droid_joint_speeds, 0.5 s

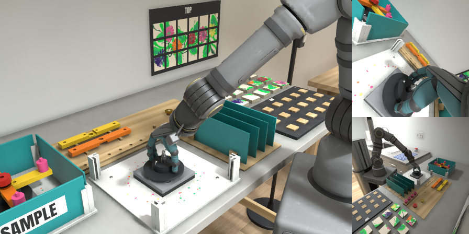R joints -49 10 -21 125 -53 30 93, 443 133 46, 0 0 -100, 94 -34 0, 60, tips 13 3 105, 20 75 106, 5 76 105. Torso joints 525. Base. Camera 133 714 478, 39 -81 -43, -90 -43 0

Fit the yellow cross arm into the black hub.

[0.06, -0.15, 0.03, -0.12, 0.23, 0.18, -0.36, 0.36, -0.001, 0.016, 0.000, 0.000, -0.014, 0.000, 0.000, -0.017, 0.000, 0.000, 0.000, 0.000, 0.000]
